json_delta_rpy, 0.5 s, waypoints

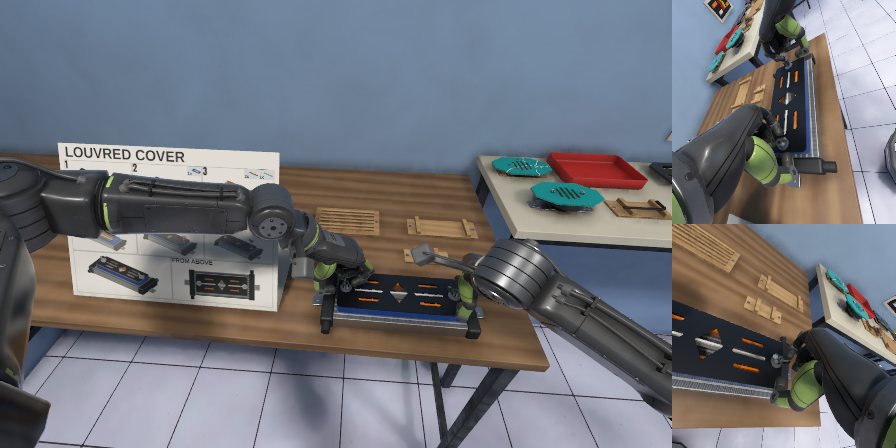R 501 -96 54, 1 0 -100, 100 -9 1, 18, tips 17 24 107, 17 70 107, 6 43 73, -10 40 64, -21 39 58. L 465 117 54, -3 -2 -100, -59 81 0, 17, tips 17 -24 107, 17 -70 108, 7 -43 73, -10 -40 63, -21 -38 58. Base. Camera 105 25 527, 73 21 -64, 28 -96 0

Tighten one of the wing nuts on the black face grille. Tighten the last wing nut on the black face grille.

{"right": {"position": {"x": -19.3, "y": -1.4, "z": 0.5}, "rotation": {"roll": 0.0, "pitch": -0.1, "yaw": 6.3}, "thumb": {"thumb_x": -0.3, "thumb_y": -0.4, "thumb_z": 0.4}, "index": {"index_x": -0.2, "index_y": -1.3, "index_z": 0.2}, "middle": {"middle_x": 0.0, "middle_y": 0.0, "middle_z": 0.5}, "ring": {"ring_x": 0.0, "ring_y": -0.1, "ring_z": 1.5}, "little": {"little_x": -0.2, "little_y": -0.4, "little_z": 0.9}}, "left": {"position": {"x": -21.0, "y": 10.5, "z": 0.1}, "rotation": {"roll": 0.6, "pitch": 0.1, "yaw": 14.7}, "thumb": {"thumb_x": 0.0, "thumb_y": 0.4, "thumb_z": 0.1}, "index": {"index_x": 0.0, "index_y": -0.1, "index_z": 0.0}, "middle": {"middle_x": 0.0, "middle_y": -0.2, "middle_z": 1.2}, "ring": {"ring_x": 0.0, "ring_y": -0.2, "ring_z": 1.6}, "little": {"little_x": -0.1, "little_y": -1.0, "little_z": 1.3}}}
